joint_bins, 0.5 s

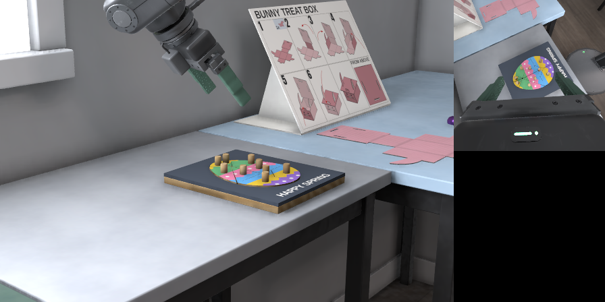R joints -2 62 58 -33 82 -49, 658 -152 944, -29 -55 -79, -88 47 0, 110. Torso joints 492. Camera 24 795 1158, 53 -80 -27, -83 -55 0

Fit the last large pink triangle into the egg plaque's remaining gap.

done
